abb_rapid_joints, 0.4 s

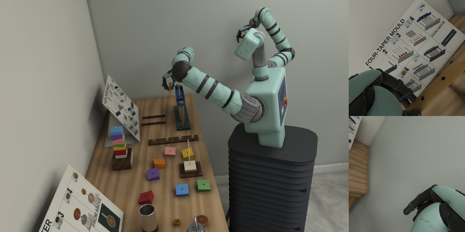R joints 143 136 -74 116 152 -134 75, 259 -485 1251, 12 6 -99, 97 -24 10, 23, tips 12 15 104, 13 64 105, 5 36 62. L joints 128 41 -90 93 124 -114 141, 521 36 1132, -1 1 -100, -88 -47 0, 11, tips 13 -27 104, 20 -49 106, 6 -50 105. Torso joints 222. Base. Camera -176 1335 1748, 41 -78 -47, -90 -42 -9
T_ROB_R: MoveAbsJ [142.8,136.2,-74.5,115.8,151.5,-133.6,75.1], vmax, fine, tool0;
T_ROB_R: g_MoveTo 23.2;
T_ROB_R: Set_thumb [12.1,14.6,104.1];
T_ROB_R: Set_index [12.6,64.5,105.1];
T_ROB_R: Set_middle [5.3,36.3,62.0];
T_ROB_L: MoveAbsJ [128.2,41.2,-90.1,93.1,124.4,-113.7,140.9], vmax, fine, tool0;
T_ROB_L: g_MoveTo 10.5;
T_ROB_L: Set_thumb [13.2,-26.7,104.3];
T_ROB_L: Set_index [20.2,-49.4,105.8];
T_ROB_L: Set_middle [5.9,-50.2,105.2];
Set_torso [222.2];
Set_base [0.0,0.0,0.0];

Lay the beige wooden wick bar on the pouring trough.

T_ROB_R: MoveAbsJ [142.7,136.1,-74.3,115.8,151.7,-133.7,75.3], vmax, fine, tool0;
T_ROB_R: Set_thumb [12.3,14.4,104.1];
T_ROB_R: Set_index [12.7,64.5,105.0];
T_ROB_R: Set_middle [5.3,36.4,61.5];
T_ROB_L: MoveAbsJ [130.0,21.0,-89.8,71.8,127.1,-115.6,142.1], vmax, fine, tool0;
T_ROB_L: g_MoveTo 0.0;
T_ROB_L: Set_thumb [16.2,-47.5,96.4];
T_ROB_L: Set_index [18.0,-38.1,101.6];
T_ROB_L: Set_middle [5.0,-41.0,101.1];
